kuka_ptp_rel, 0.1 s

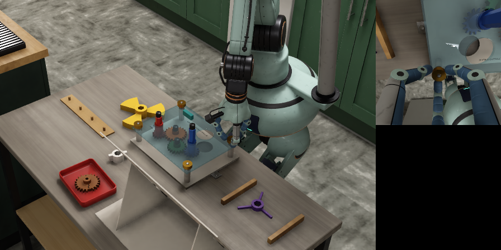R joints -32 5 134 -11 32 166, 255 171 68, -1 -1 -100, -56 -83 1, 28, tips 0 -21 146, 18 12 146, -19 10 145. Torso joints 165. Base. Camera 1171 1030 1115, -51 -59 -63, -77 64 2

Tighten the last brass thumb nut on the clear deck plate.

PTP_REL {A1 -0.08, A2 -0.02, A3 0.03, A4 -0.24, A5 -0.04, A6 -11.17}
GRIP(27.8)
